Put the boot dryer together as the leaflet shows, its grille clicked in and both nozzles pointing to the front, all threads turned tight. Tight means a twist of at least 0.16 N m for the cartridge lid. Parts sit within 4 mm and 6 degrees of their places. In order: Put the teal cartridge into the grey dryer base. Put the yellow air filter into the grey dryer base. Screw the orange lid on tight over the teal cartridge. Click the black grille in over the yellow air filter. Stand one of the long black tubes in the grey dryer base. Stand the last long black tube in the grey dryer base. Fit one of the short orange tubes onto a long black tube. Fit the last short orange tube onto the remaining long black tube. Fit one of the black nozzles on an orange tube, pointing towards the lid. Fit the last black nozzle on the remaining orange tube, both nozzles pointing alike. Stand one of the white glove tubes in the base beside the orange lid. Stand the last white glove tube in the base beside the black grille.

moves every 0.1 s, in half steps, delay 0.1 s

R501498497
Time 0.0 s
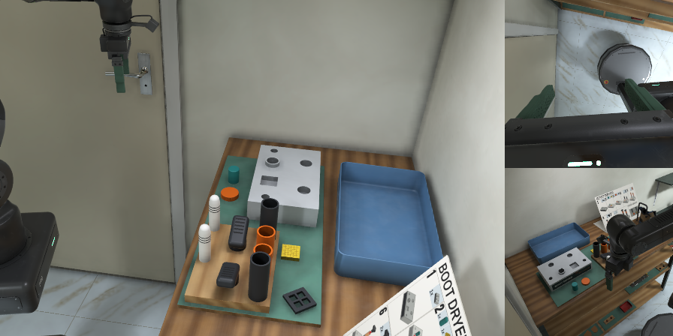C533 R415635547500600500513500401110e368544474

B502503500
B508512500
B517525500
B525536499
B530544499
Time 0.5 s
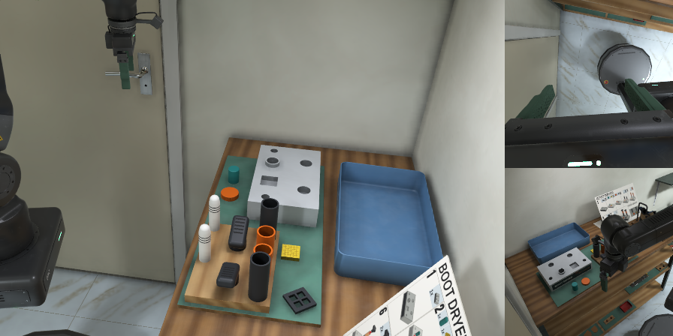C533 R419634553500600500513500401110e370544479

B533548499
R500500500 B533548499
B531546499
B527540499
B522532500
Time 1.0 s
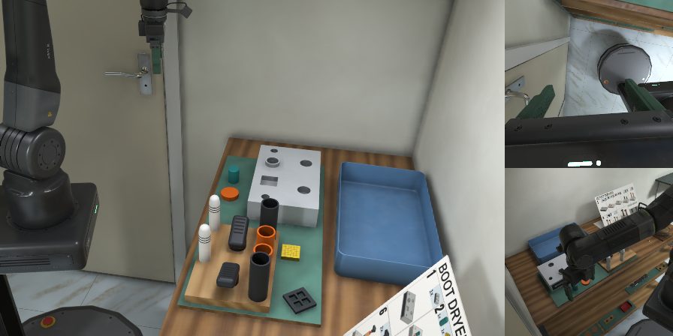C533 R434635582500600500512500401110e384544507

B515521500
B506509500
hold
hold
hold
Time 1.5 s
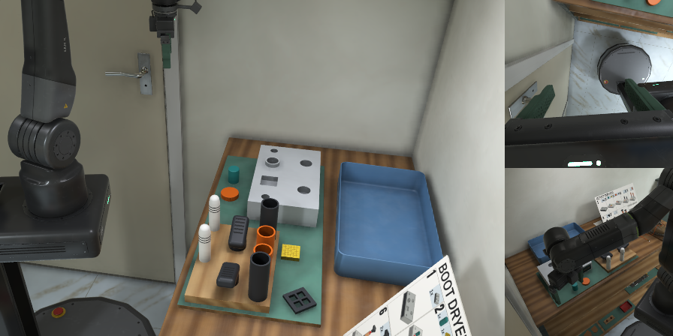C533 R438634589500600500512500401110e390544517

hold
hold
hold
hold
R501500497
R501508497e500510500
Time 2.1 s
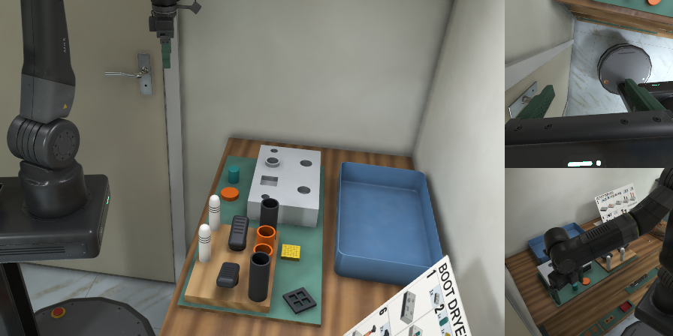C533 R438635589500600500512500401110e390544517

R499520498e500522500
R499530498e500532500
R501538497e500538500
R501548497e501542502
R501550497e501542502
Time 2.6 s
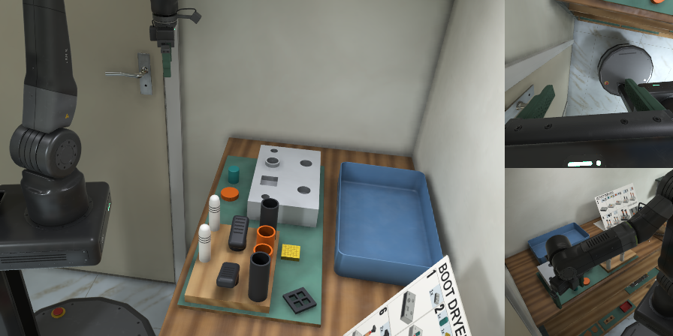C533 R438643589500600500512500401110e390550517

R499544498e501542502
R499540498e500542500
R501538497e499542498
R501540497e499542498
R501542497e500542500
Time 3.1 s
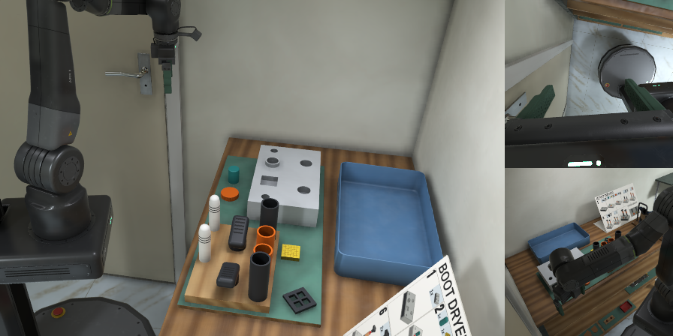C533 R438655589500600500512500401110e390562518

R499542498e500542500
R499542498e500542500
R501540497e500542500
R501540497e500542500
R501538497e499542498
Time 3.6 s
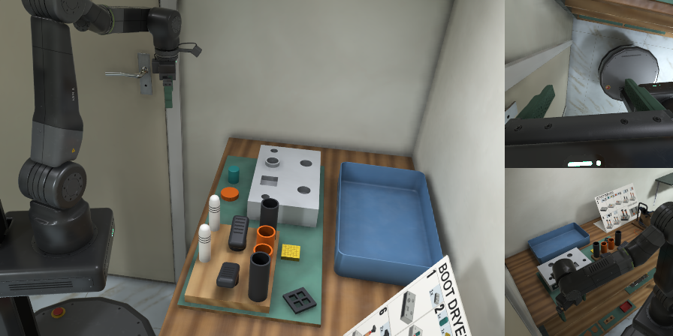C533 R438667589500600500512500401110e390573518

R499540498e499542498
R499542498e500542500
R499542498e500542500
R501540497e500542500
R501536497e499540498
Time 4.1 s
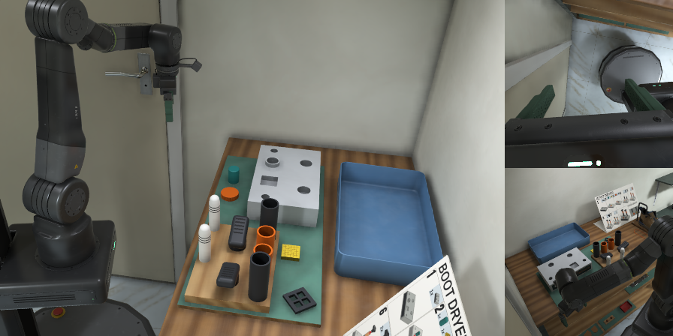C533 R438679589500600500512500401110e390585518

R501528497e498538497
R499516498e498528497
R499506498
hold
R501500497
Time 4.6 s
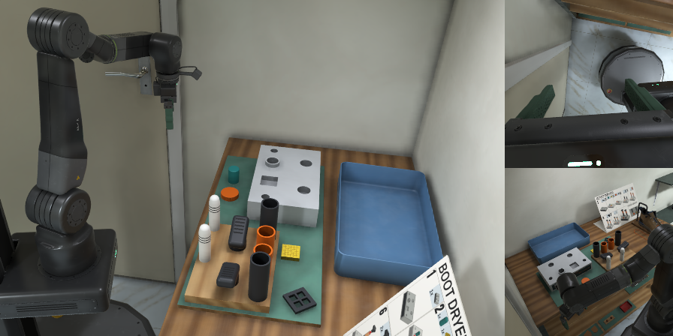C533 R438684589500600500512500401110e390593517

hold
hold
R515498483503496498460
R535494465508494495460
R559488445513490491460
R577484431516486487500
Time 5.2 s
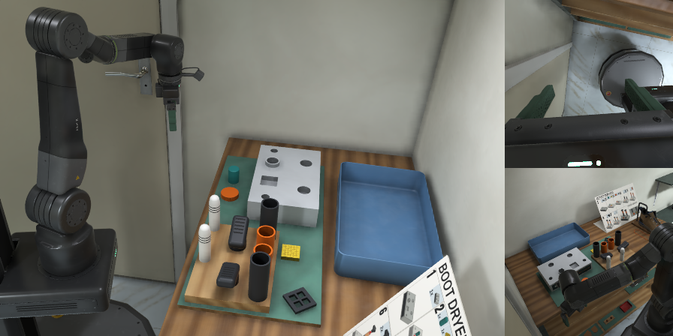C533 R441683586502600503515502401110e390592514

R586484423515484483500
R586484420513484480460
R588486419509484477477
R590490418508486476500
R590498418506486472500
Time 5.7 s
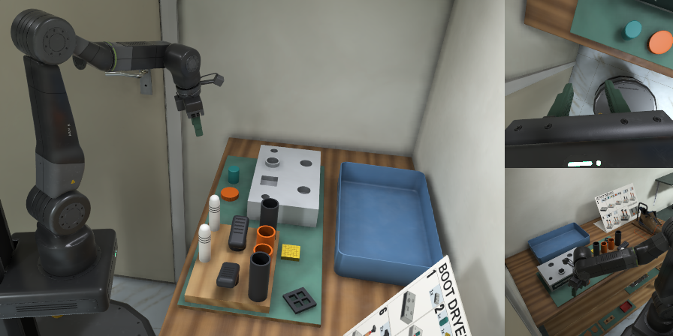C533 R464679566515597517530512405049e387590502

R590506418503486472500
R587514422499486472500
R580518429497488473500
R561518443496492479500
R541514461497496485500
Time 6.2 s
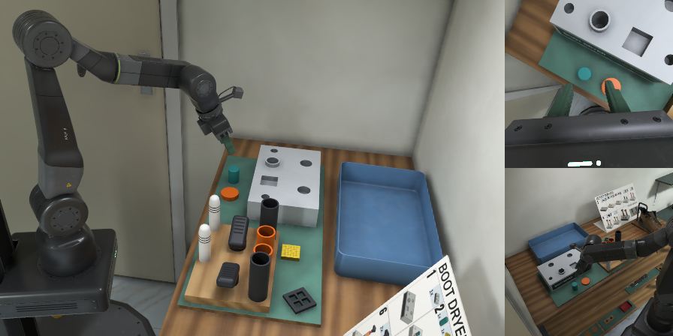C533 R487681544536591523544505410049e388590499

R520506480497498492500
hold
R500500500499500498500
hold
hold
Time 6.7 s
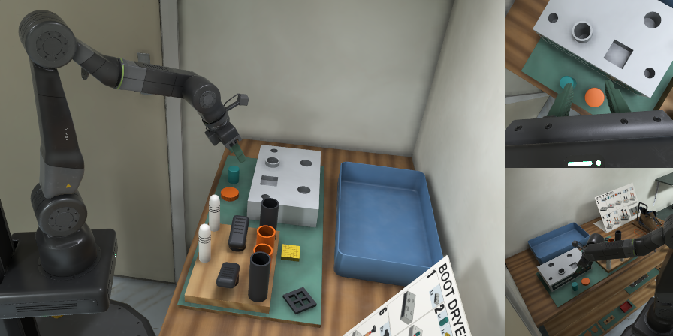C533 R493683539541588522546500411049e390591499

R494510513
R491524527502500499500
R485538546502498496500
R481550558503498493500
R486558552505498492500
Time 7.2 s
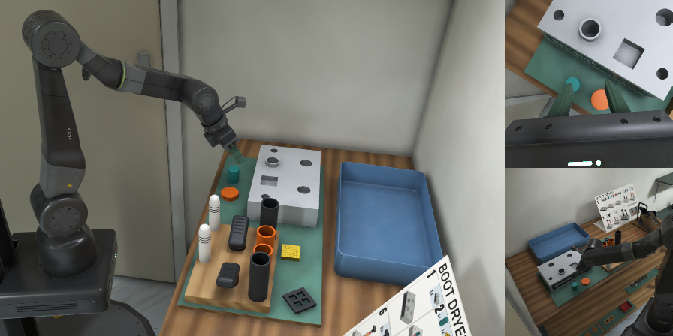C533 R491688545542588523547500412049e392591501

R494560535
R502548518
R504536507502500499500
R504530502
R503524501
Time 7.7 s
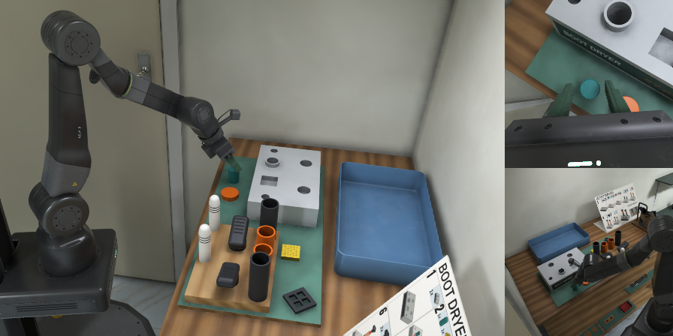C533 R490702554545586525548500412049e399593509

R503516501
R502508499
hold
hold
R499498498500500500476
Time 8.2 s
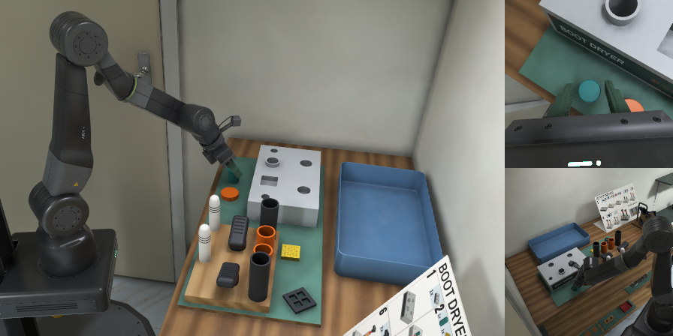C533 R491706554546585525548500412049e402594511

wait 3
R500500500
hold
R499500498500500500491
hold
hold
R502474499
R506446498
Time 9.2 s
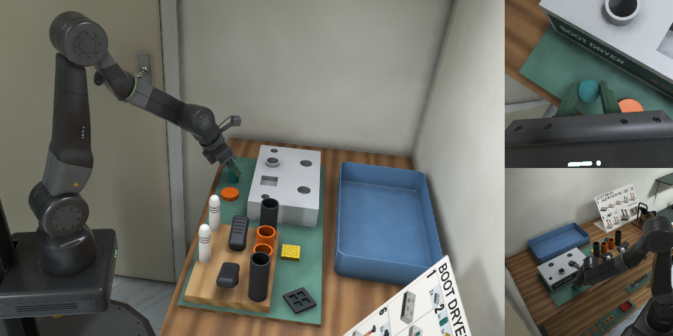C533 R491706554546585525548500412033e402594511

R524418501501504497500
R550406500503506493500
R580410502505508492500
R602426503503510493500
R599450502502508496500
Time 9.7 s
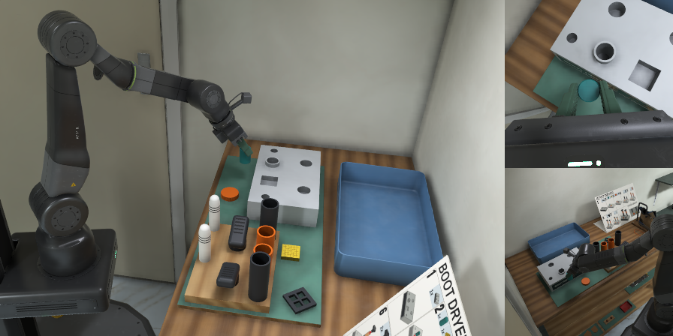C533 R502686554549583525544500410033e399592507

R579470501502504496500
R548498500502502496500
R519518500
R503516498
R499504498
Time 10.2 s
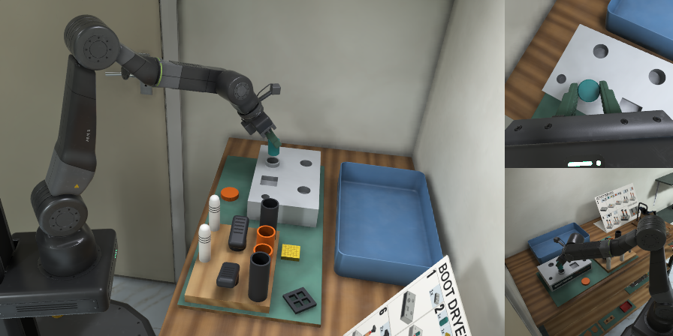C533 R519681555552582524540501409033e409596511

hold
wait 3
R496498498
hold
hold
hold
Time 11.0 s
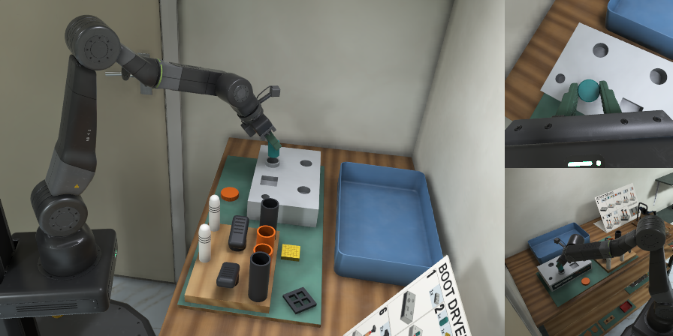C533 R519682555552582524540501409033e410596511

R496508498
R496518498
R496520498
R499514498
R499508498
R499504498
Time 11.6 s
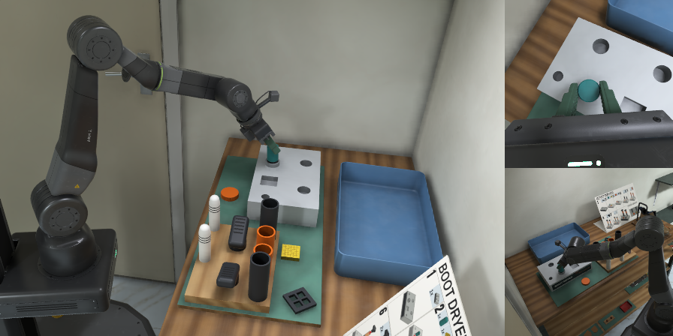C533 R519686554553582524541501409033e411596512

R496502498498502501500
R493502497
R497506499497500507500
R502510499494500513500
R502514499
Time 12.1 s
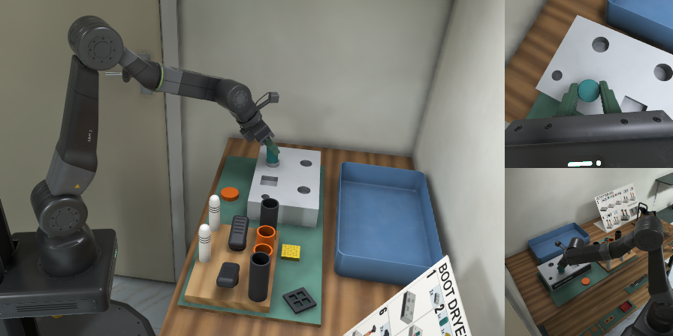C533 R519687554551583522540500408033e411596513

R499518498
R496516498
R496520498
R496518498
hold
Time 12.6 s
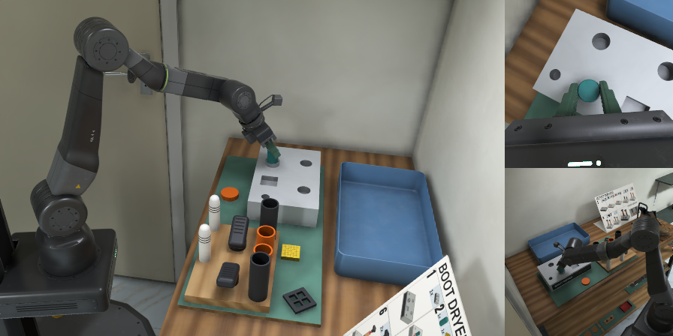C533 R519689555549585521540500408033e414597514

hold
hold
R498504497
R498500497498500504513
hold
hold
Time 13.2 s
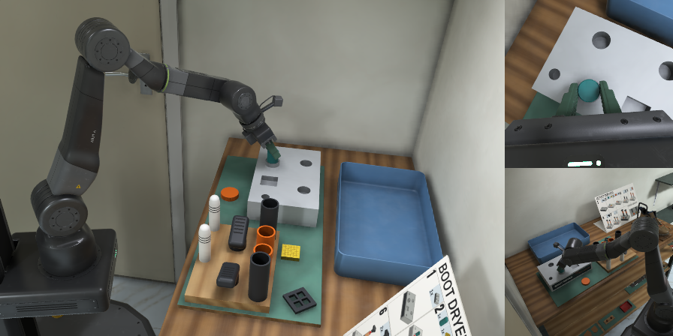C533 R519690555548585521540500408033e414598514

hold
hold
hold
R497494499
R497480499
R500468500
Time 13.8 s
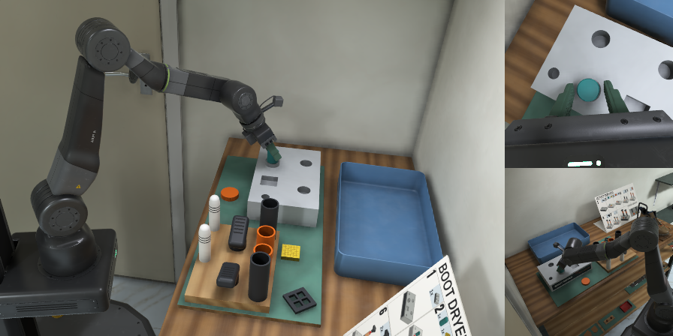C533 R519690554547586520540500408046e414598514

R503472501
R506484501
hold
hold
hold
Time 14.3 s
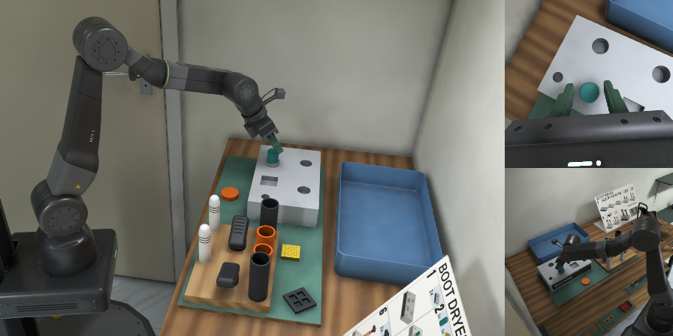C533 R520685555547586520540500408046e413597513

R499498498502500499460
R499498498502500499460
R497498499500500500460
R497500499500500500460
R499500498500500500480
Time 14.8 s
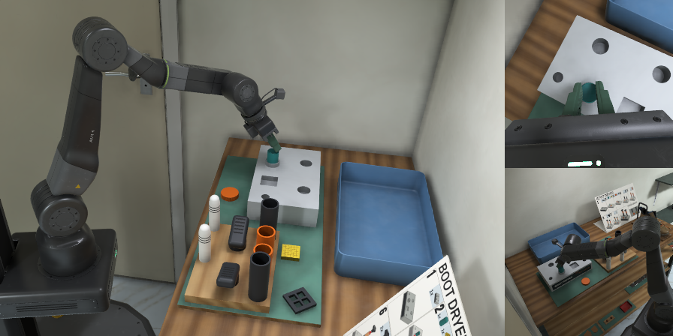C533 R520685555547586521540500408010e413597513

R499498498
R499504498
R497518499
R499528498
R497534499
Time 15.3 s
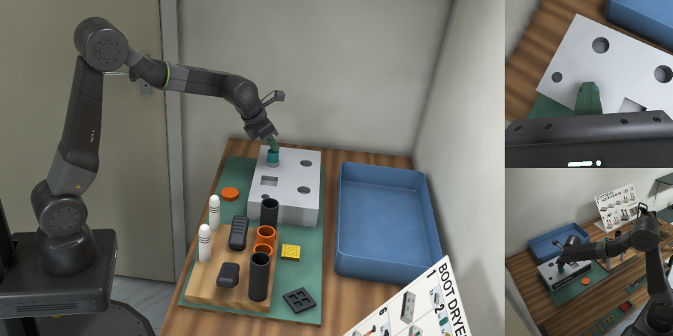C533 R520686555548585521540500408000e413597514

R499540498
R499540498
R499536498
R500530500
R499526498
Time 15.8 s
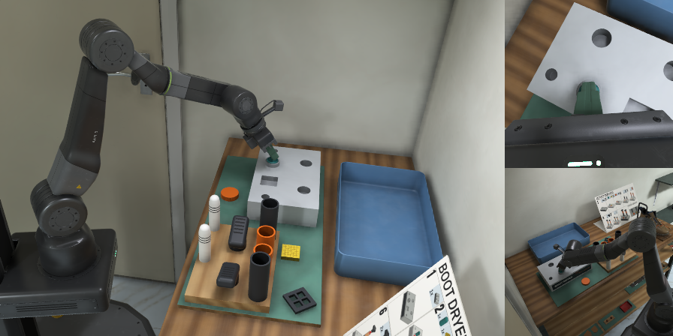C533 R520694555548585521540500408000e416599515

R497524499
R497520499
hold
hold
R499498498
R499478496
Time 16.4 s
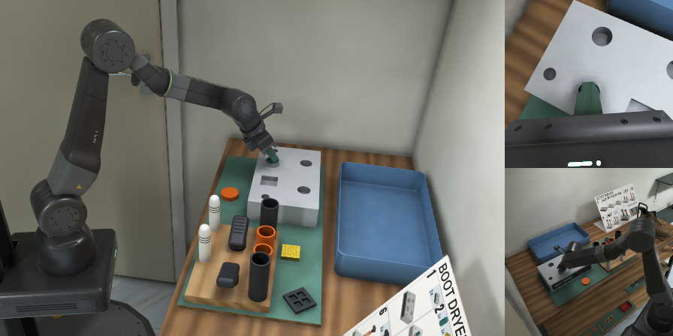C533 R520695555549585521540500408000e417599516

R501462480499500503500
R502460458498504504540
R509476425497510509540
R512494397494516516540
R512506380493522522540
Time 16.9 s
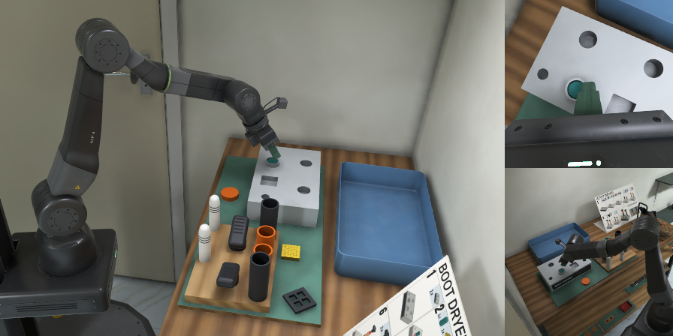C533 R521689546545587518536500407000e415597512

R511508378492526524540
R511508378493526526540
R511508378493526526523
R511508378496526527500
R510508379498526525500
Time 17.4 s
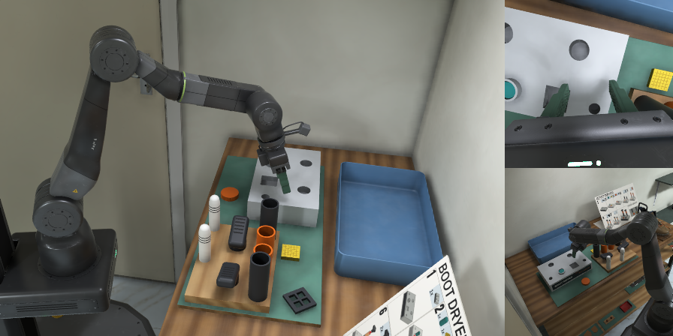C533 R525691513527596504515500401062e423600505

R509512382498526525500
R509518386498526525500
R508532399500520522500
R506544415500514514500
R504548447500508507500
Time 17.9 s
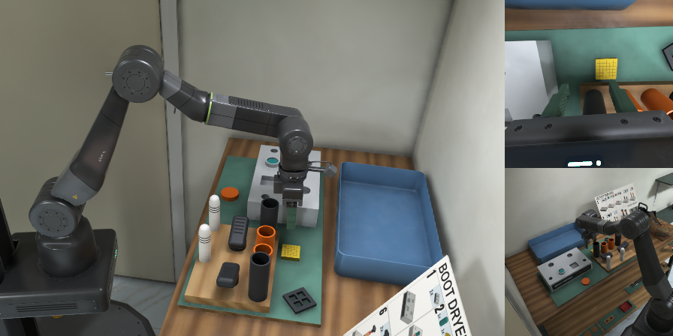C533 R528696482504600500492501400062e438607495

R501542476499504503500
R498524494
hold
hold
hold
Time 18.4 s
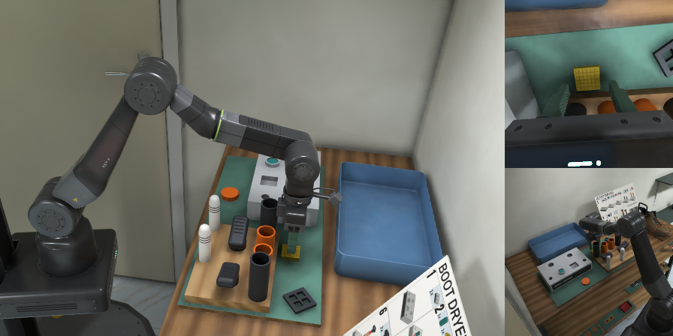C533 R528705474500600500488500401062e444611492

hold
hold
R499498503
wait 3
R498516501
R498532501
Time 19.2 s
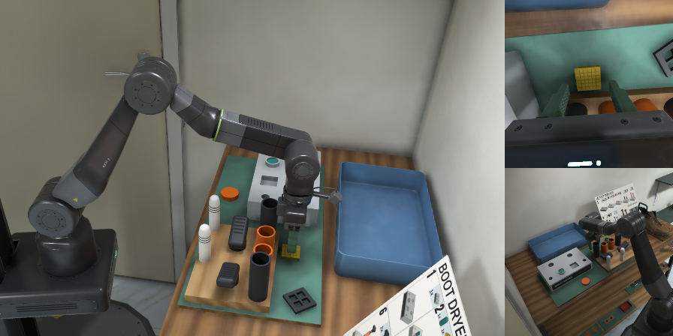C533 R528705475500600500488500401062e444611492

R498534501
R498528501
R498522501
R498516501
R497508499
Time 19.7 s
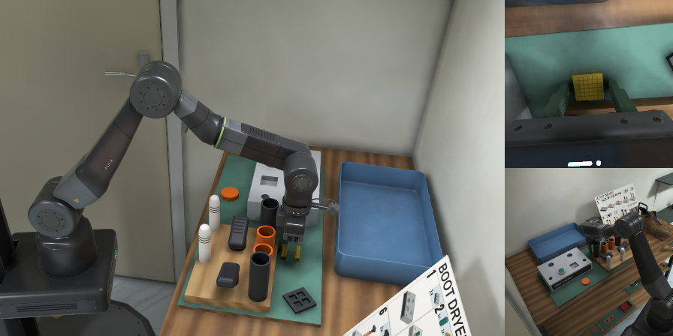C533 R528713475500600500488500401062e447613492

hold
R500500500
R500500500500500500475
hold
hold
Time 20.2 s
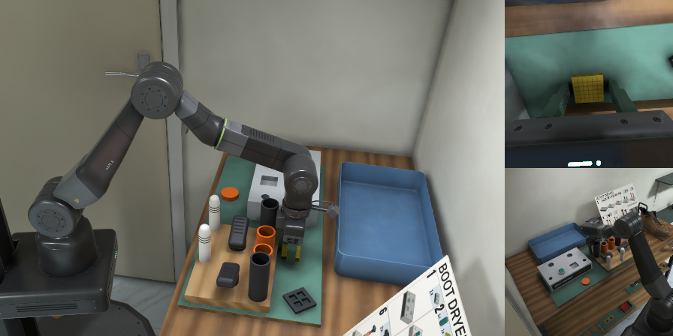C533 R528714475500600500488500401062e447614492

R498498501
hold
hold
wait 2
R498474501
R498444501
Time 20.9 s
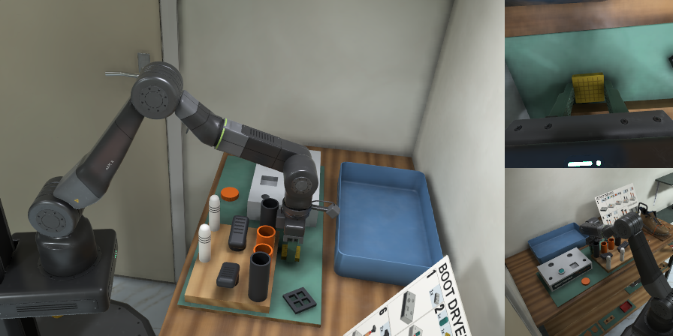C533 R528714475500600500488500401045e447614492

R497412499
R498392501
R495388508
R495400522
R493420552502500499500
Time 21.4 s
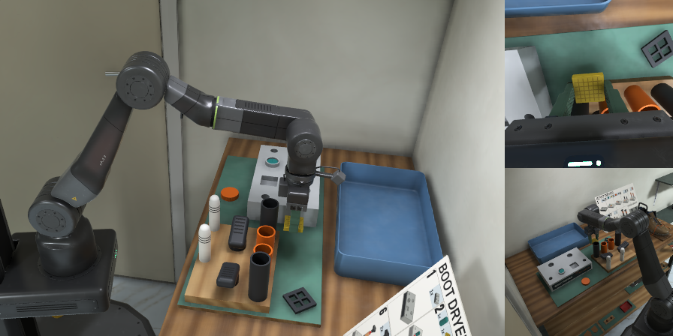C533 R528688476500600500488500401045e440608493

R490440583
R486462607502500496500
R483480621
R475488623503502498500
R466492620505502497500
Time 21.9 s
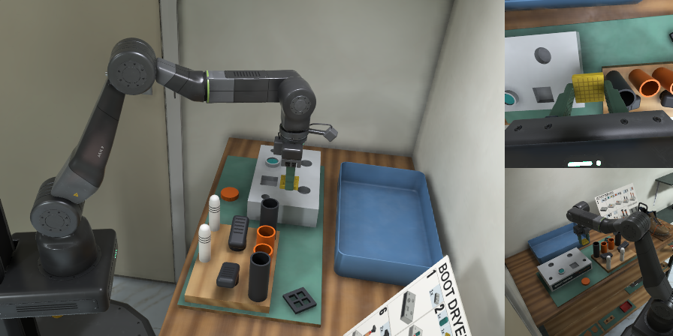C533 R525676502502600501487502401045e433604501

R460502614504500495500
R462520606502500496500
R470546582503500498500
R478566555
R487564528
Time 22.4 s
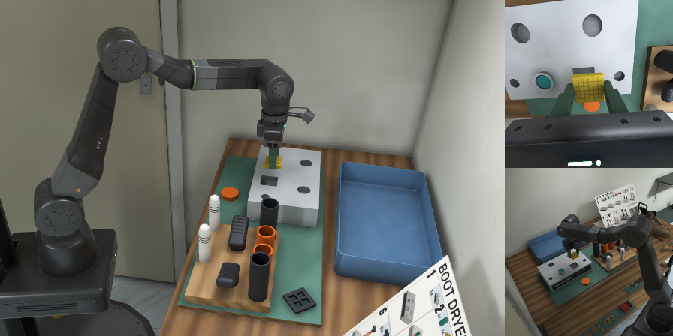C533 R517683529505600504487504401045e425601510

R492550510
R497526499
R499508498
hold
hold
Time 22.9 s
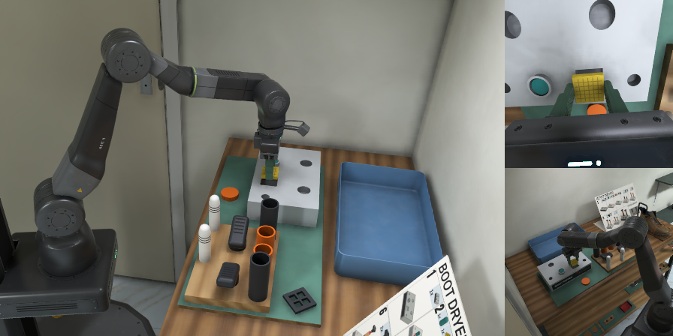C533 R516692532505600504487505401045e427603512

hold
hold
hold
R498498497
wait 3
R500510500
R500522500501500497500
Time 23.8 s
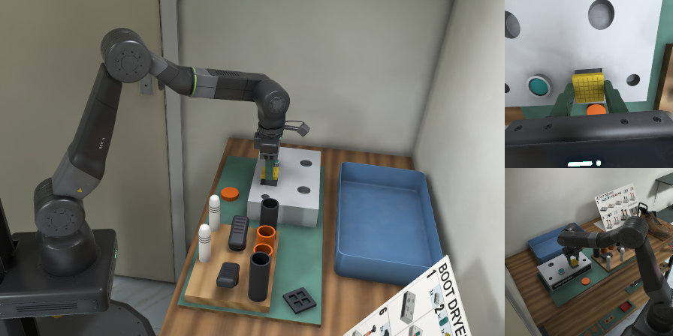C533 R516692532505600504487505401045e427603512

R500522500
R498512501
R497508499
R497506499
R496504498
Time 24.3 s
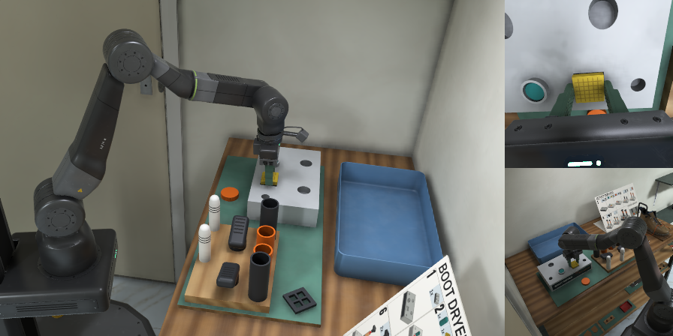C533 R516697532506600504487505401045e428603513

R495502496499500503500
R498504497495500508500
R499506498492500510500
R499506498493500507500
R499506498
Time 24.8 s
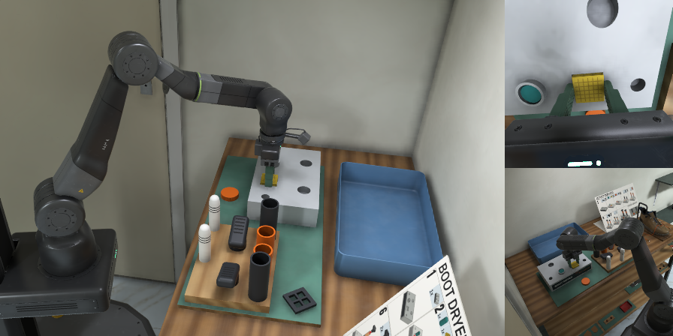C533 R516698532501600501487501401045e430605514

hold
hold
hold
R497504499500500500512
hold
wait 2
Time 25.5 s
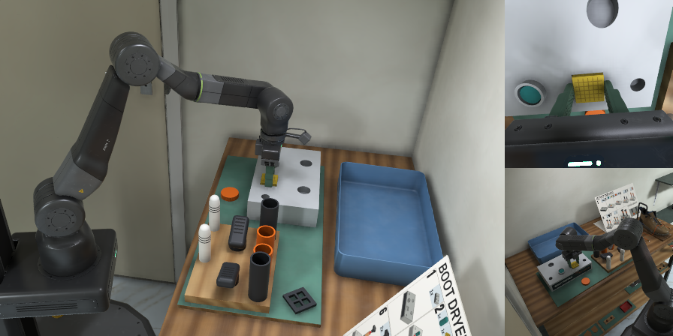C533 R515699532500600500487500401055e431605515

hold
R499494498
R499486498
R497484499
R497488499
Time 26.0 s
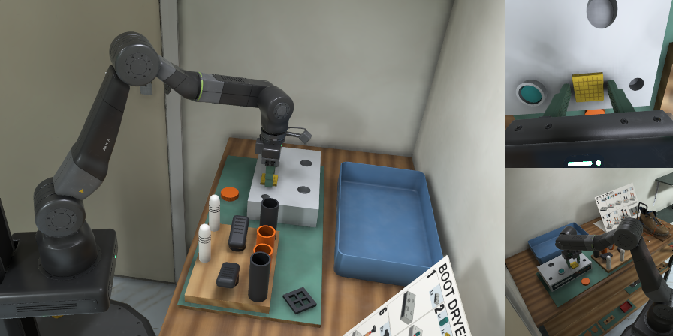C533 R516697532500600500487500401057e431605514

hold
hold
R497498499500500500460
R497498499500500500460
R499498498502500499460
R499500498502500499465
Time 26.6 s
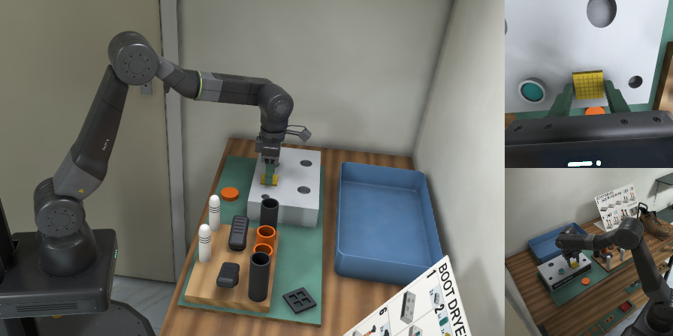C533 R515696532500600500487500401038e430605514

hold
hold
hold
R499508498
R497520499
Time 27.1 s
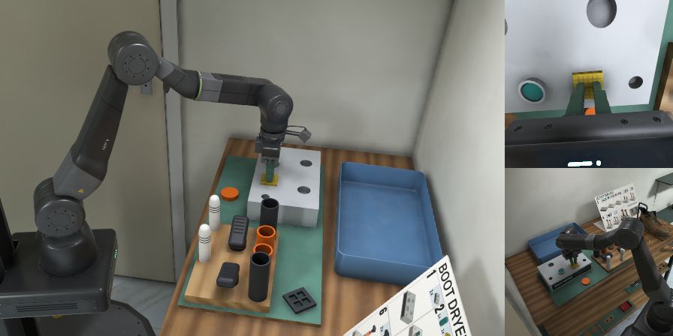C533 R515697532501600501487501401014e430605514

R497524499
R497526499
R499522498
R499520498
hold
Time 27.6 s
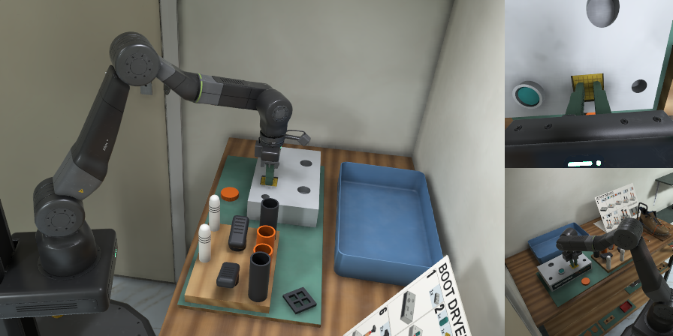C533 R515700532501600501487501401014e431605514

R499520498
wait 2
R497496499
R496474501500496500500
R484454501500476500500
R469450501500452500540
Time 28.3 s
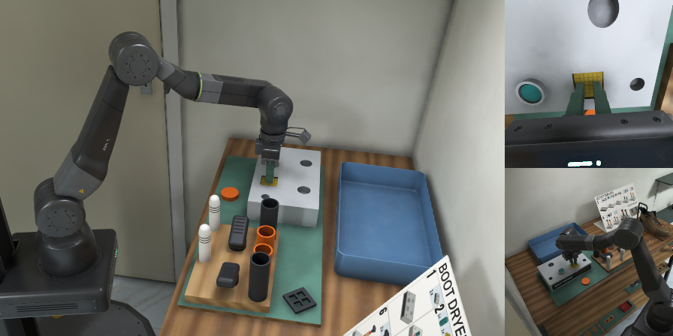C533 R515696532500600500490500400014e430605514

R455470501500430500540
R446492502500414500540
R444506503500408500540
R443510504500406500540
R443514504500404500537
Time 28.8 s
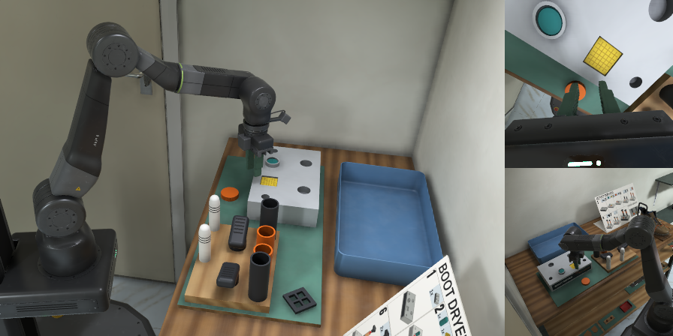C533 R502692533500600500559500419042e420599512

R443516501500406500500
R448524501500408500500
R453532502500414500500
R469538501500438500500
R484538501500464500500
